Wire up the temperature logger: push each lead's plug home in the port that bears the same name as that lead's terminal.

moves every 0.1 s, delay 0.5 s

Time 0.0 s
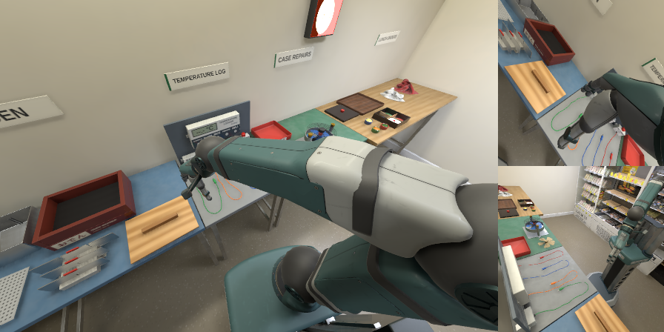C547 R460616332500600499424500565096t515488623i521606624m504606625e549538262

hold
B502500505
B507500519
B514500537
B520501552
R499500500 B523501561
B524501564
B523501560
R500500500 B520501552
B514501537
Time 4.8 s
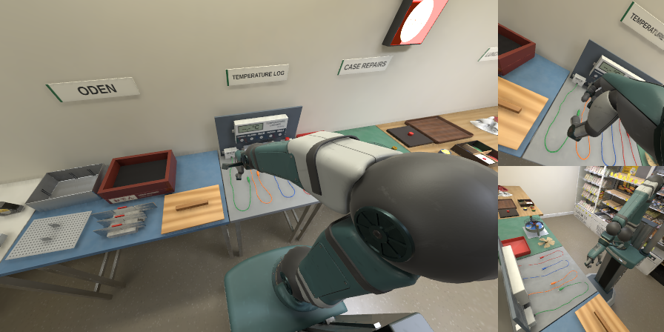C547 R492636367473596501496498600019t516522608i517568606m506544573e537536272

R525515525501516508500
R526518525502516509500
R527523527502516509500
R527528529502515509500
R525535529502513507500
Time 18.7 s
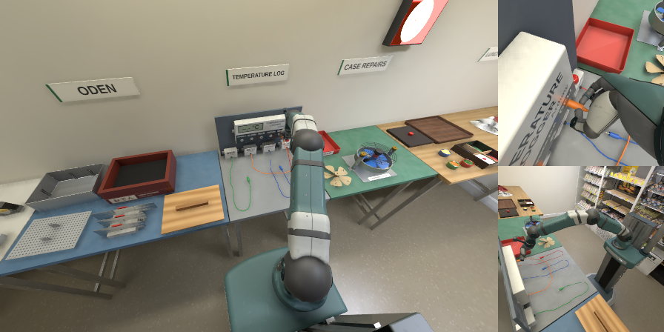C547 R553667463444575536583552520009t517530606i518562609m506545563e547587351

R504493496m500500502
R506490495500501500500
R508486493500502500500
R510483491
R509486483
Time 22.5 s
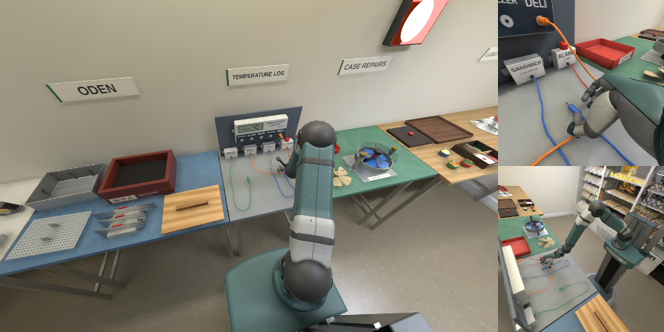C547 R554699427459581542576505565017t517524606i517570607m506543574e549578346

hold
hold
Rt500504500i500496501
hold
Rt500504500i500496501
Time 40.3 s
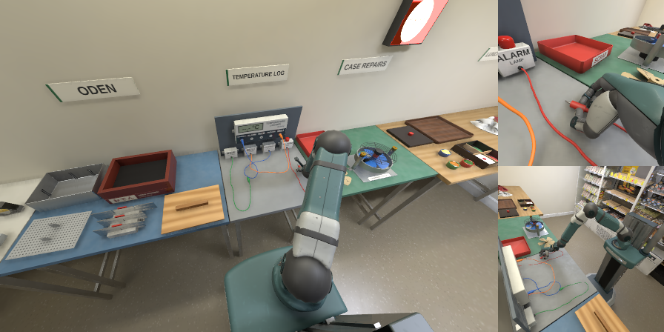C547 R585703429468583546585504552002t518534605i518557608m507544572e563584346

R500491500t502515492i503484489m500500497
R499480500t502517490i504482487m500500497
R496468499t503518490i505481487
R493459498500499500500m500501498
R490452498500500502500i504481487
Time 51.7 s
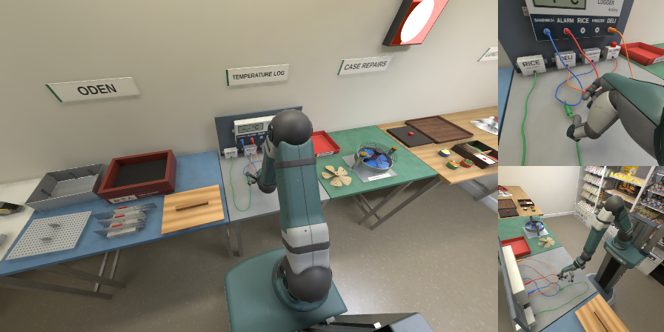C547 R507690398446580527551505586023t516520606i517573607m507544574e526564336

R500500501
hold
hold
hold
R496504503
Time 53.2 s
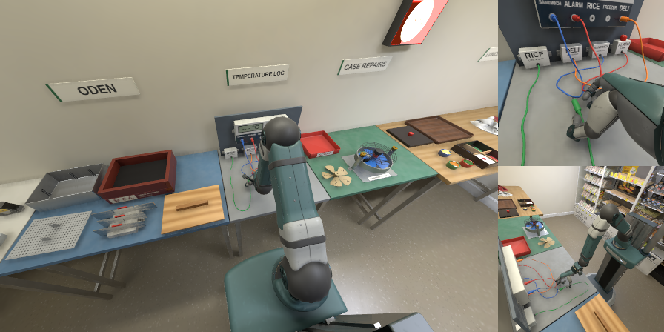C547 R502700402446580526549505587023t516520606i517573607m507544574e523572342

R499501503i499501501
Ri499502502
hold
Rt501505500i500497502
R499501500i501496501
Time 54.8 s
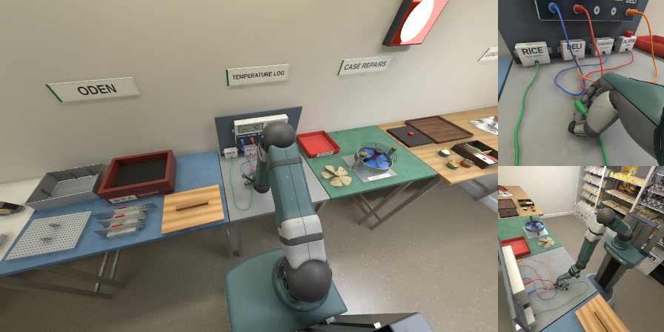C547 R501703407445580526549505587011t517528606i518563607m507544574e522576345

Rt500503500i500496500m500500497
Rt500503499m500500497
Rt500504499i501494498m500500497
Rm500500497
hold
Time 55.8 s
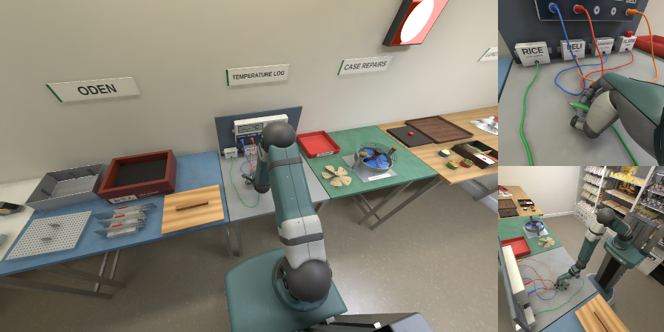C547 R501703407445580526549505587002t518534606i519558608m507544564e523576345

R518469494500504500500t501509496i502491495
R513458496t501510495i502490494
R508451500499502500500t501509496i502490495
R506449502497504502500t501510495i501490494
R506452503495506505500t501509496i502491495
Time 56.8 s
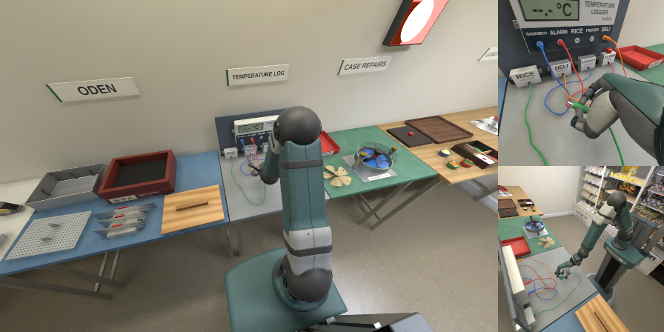C547 R511676405446579529557509582002t518534606i518557608m507545562e530553324

R511493519491513507500
R511496520491514507500
R511498520491514507500t502512494i502488493
R511500521491514506500t502514493i502487492
R511501523491514506500t503516491i503485490
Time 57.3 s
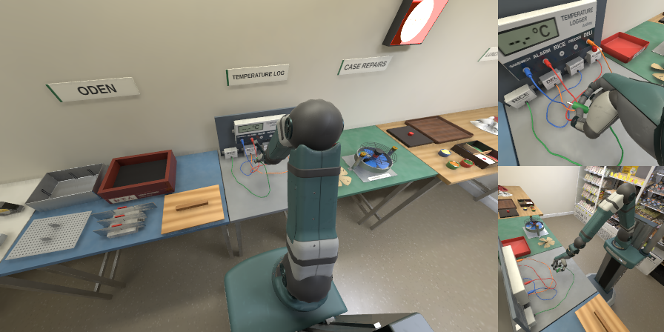C547 R516663411441575528570531564002t517534606i519557608m507545562e533549319

R511503528491514506500t503517490i503483489
R509505533491514505500t503519488i502482487
R506508537494510503500t503519489
R503509538497505502500i504482488
R501510535
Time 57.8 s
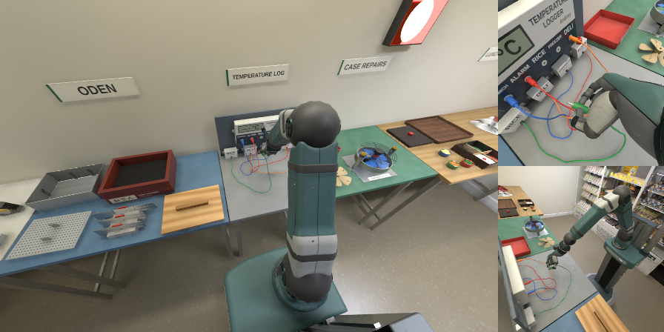C547 R521661422439572531578550537002t517534606i520557608m507545562e534554326

R498509528
R497507520
R497505514
R499503508t502517490i504483489
R500501503t502513493i503487492m500500499
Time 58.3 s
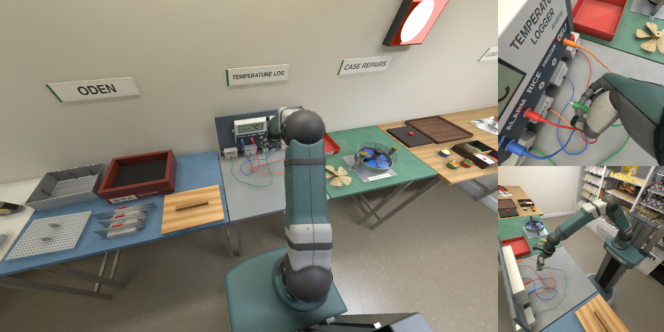C547 R524665441439572533579559516001t518535606i519557608m507545562e535568340

R500500501t501509496i502490495
Ri502491495
hold
Rm500500501
hold
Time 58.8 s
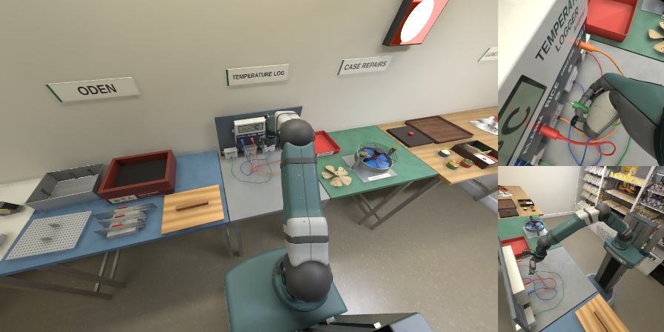C547 R523668450439572534579559517001t518535606i518557608m507545562e534575345

hold
R500499503500498499500
R500498506500497499500
R501497506500497499500
R501497506500497499500
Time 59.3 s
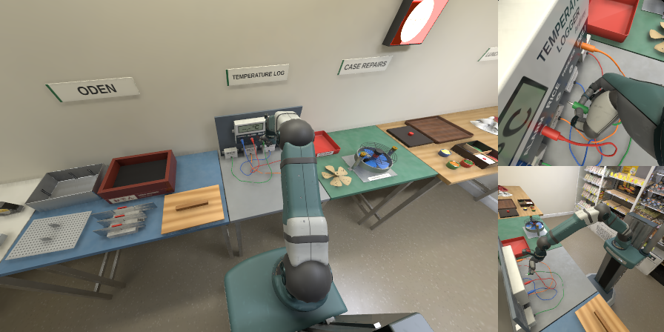C547 R523668450439572534579559517001t518535606i519557609m507545562e534575345

R500498506
R499500506
R498500506
R498500506
R499499506
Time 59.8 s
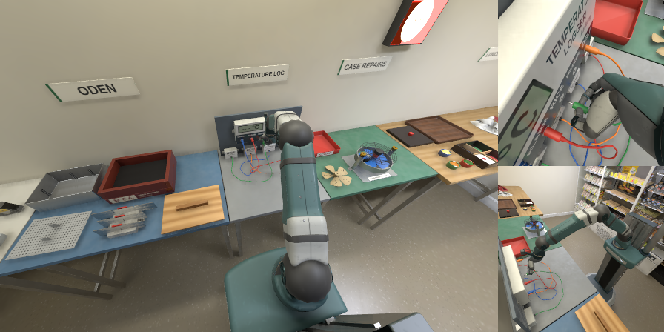C547 R523667452439573531579558520002t518535606i519557609m507545563e534577346

R499499506
Rt502511494i502489493
R499499503500500500500t503513493i502487492
Rt503514492i502485490
Rt503516491i502484489
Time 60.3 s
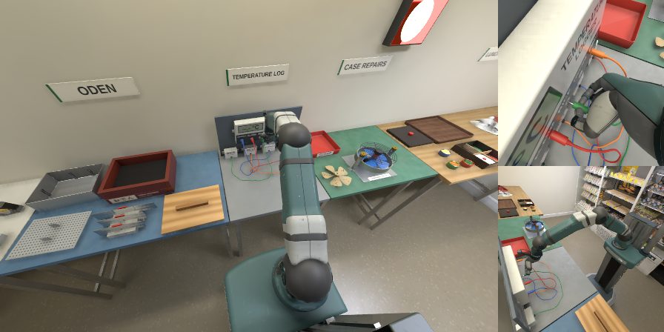C547 R523667455439573531579558521001t517535606i519557609m507545563e534580348

Rt503518490i501482487
Rt504519489i502481487
hold
hold
hold
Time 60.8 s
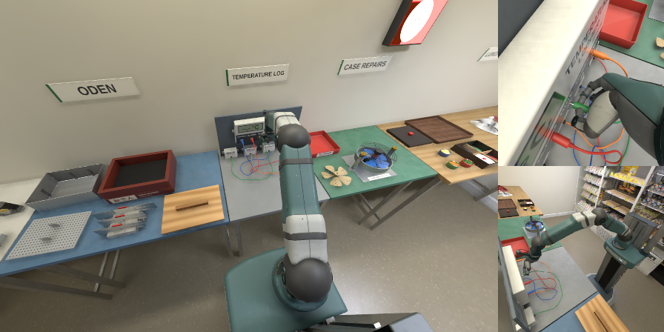C547 R523667456439573530579558520001t517535606i521557609m507545563e534581349

R499500502
R498500502t504523484i505477482
R498499503t505524483i506476481
R497499505t505525483
R497499505
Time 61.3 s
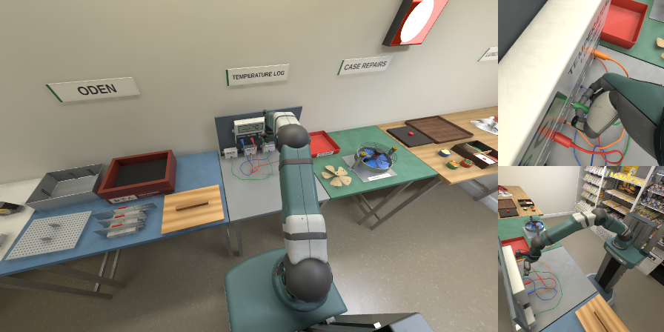C547 R522667456439573531579558520001t517535606i519557609m507545563e534581349

R497499506
R497499508
R497498509
R496498510
R496498512
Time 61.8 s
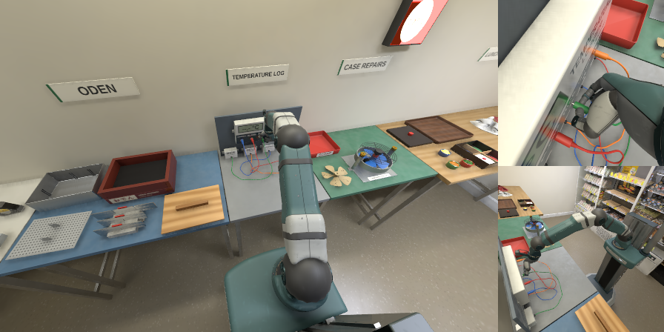C547 R522667457439573530579558520001t517536606i518557609m507545563e534582350

hold
hold
hold
hold
hold
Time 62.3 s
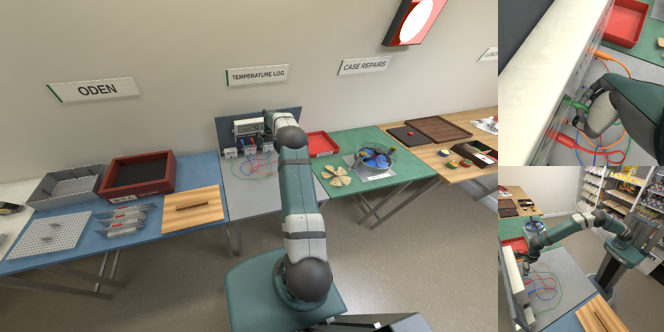C547 R521667459439573530579558520001t516536606i518558609m507545563e533584351

R498499504
R499499501
R499499499
R500499498500500500500
hold
hold
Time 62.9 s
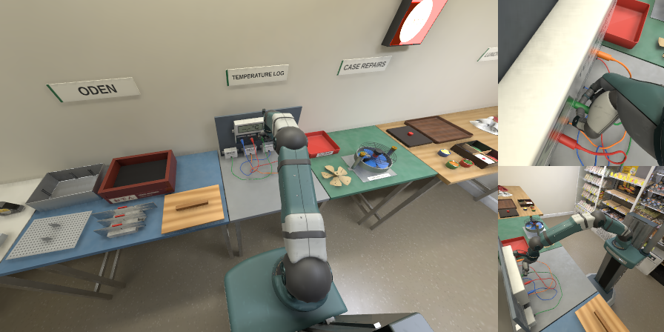C547 R521667459439573531579558520001t516536606i518558609m507545563e533584351

hold
hold
hold
Rt502513493i503486492
Rt499500500i500499500
Rt500498500i500502500
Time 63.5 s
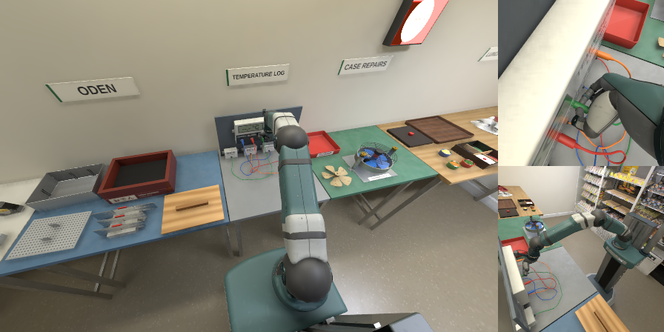C547 R522667458439573531579558520001t517536606i518558609m507545563e534583349

Rt500496500i500504500
R499501499t500490500i499511499m500499503
Rt499480504i497523499m500499506
Rt498484502i497520499
Rt499490501i499510500m500500506
Rm500500506
Ri500498501
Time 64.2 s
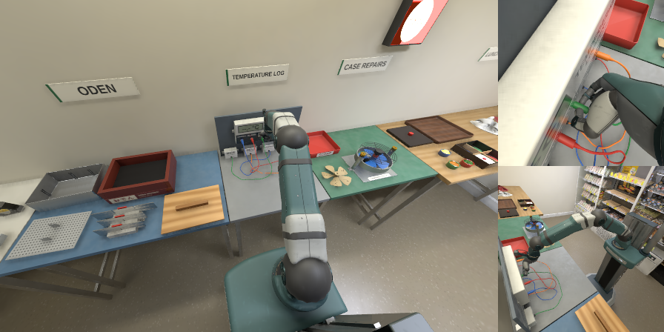C547 R522667458439573531579558520005t517533606i518561609m507545563e534583349

R501499499
R503497498m500500501
R505493497500501500500
R506489495
R509486493500501500500
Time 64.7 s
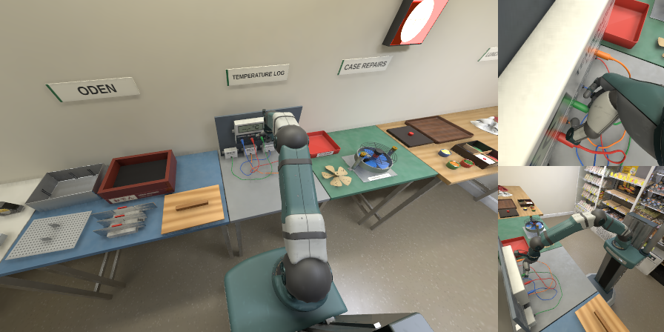C547 R522667458439573531579558520032t516515608i516580609m507544572e534582349

R511483492500502500500
R513482486
R513485475502500499500
R514487465504497498500
R516485459507494496500
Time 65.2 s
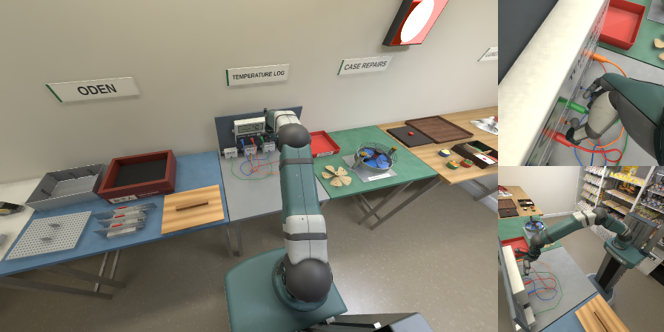C547 R524663456439573531579558519032t516515608i515579609m507544574e535578347

R518484457509493495500
R518485456509493494500
R517486458508494494500
R515487462505496495500
R513489467503499497500
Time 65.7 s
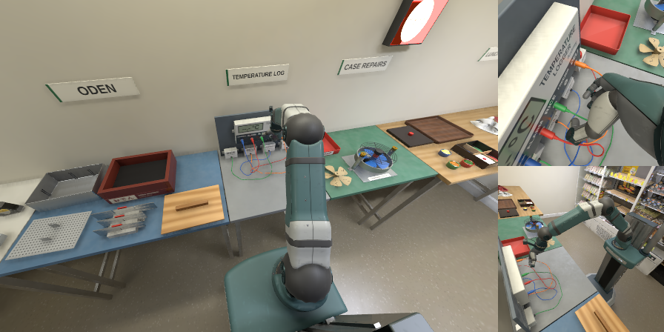C547 R531655443440573534580555523032t516515608i515579609m507544574e538561334

R511491472
R508493478499501500500
R506495484499502500500
R504497491
R502499496
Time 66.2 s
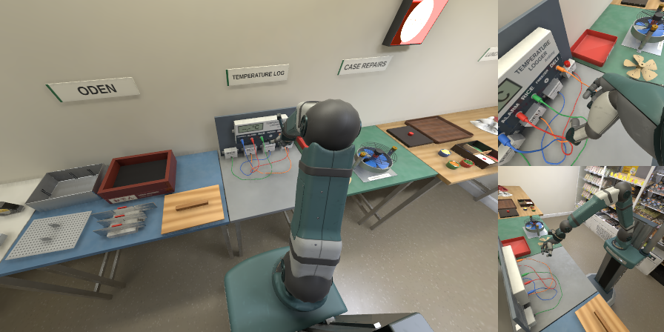C547 R540647421444573540582542538032t516515608i515579609m507544574e540546314

hold
R500500501
hold
hold
hold
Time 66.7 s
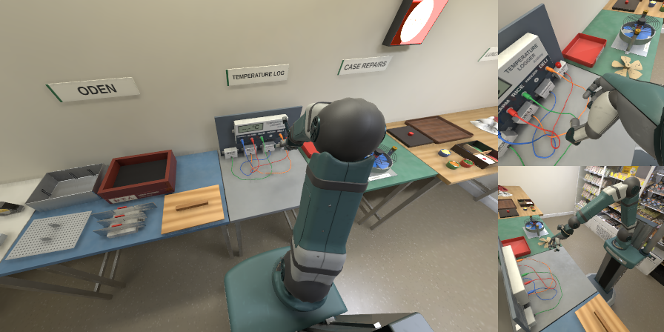C547 R544644412445573541583542537032t516515608i515579609m507544574e540543307

hold
hold
hold
hold
hold
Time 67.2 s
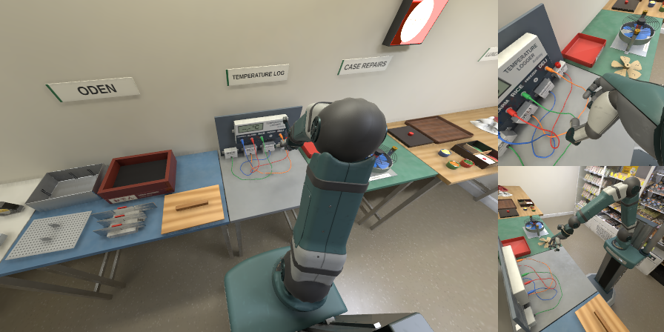C547 R544644412445573541583542537032t516515608i515579609m507544574e540543307

hold
hold
hold
hold
hold
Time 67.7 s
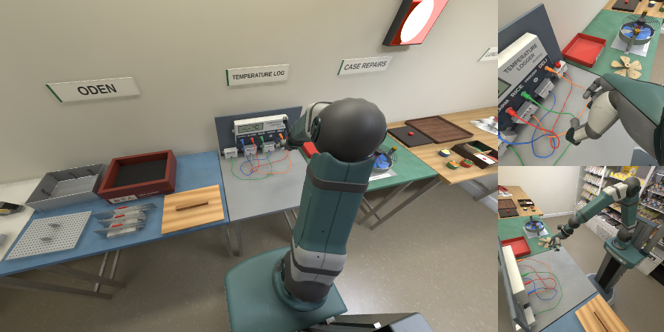C547 R544644412445573541583542537032t516515608i515579609m507544574e540543307

done
